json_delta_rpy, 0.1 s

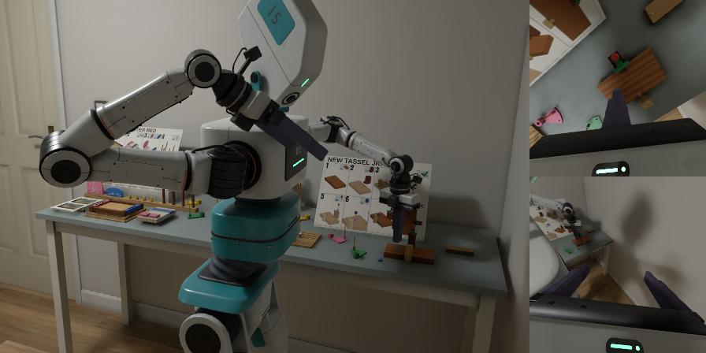R 217 -214 1269, 61 52 -60, 66 -75 3, 128. L 385 442 859, 2 3 -100, 86 -50 0, 0. Base. Camera 454 -1123 1435, -32 92 -24, 94 33 1

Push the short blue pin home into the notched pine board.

{"left": {"position": {"x": 0.0, "y": 0.3, "z": -0.7}, "rotation": {"roll": -0.5, "pitch": 0.2, "yaw": -0.1}}}
